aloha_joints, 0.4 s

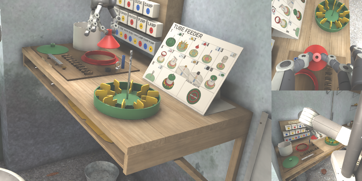R joints -86 63 -75 85 9 78 137, 587 321 1058, 31 -42 -85, -78 -62 2, 17, tips 0 -21 175, 30 101 174, 0 19 177, -30 103 173. Torso joints 801. Camera 703 -1223 1433, 2 92 -40, 100 2 10
[-1.509, 1.106, -1.304, 1.480, 0.162, 1.353, 2.390, 0.11, 0.000, -0.021, 0.175, 0.030, 0.101, 0.174, 0.000, 0.019, 0.177, -0.030, 0.103, 0.173, 0.801]

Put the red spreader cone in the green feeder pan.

[-1.380, 1.033, -1.380, 1.483, 0.075, 1.444, 2.329, 0.02, 0.000, -0.004, 0.168, 0.030, 0.095, 0.175, 0.000, -0.009, 0.165, -0.030, 0.108, 0.170, 0.801]
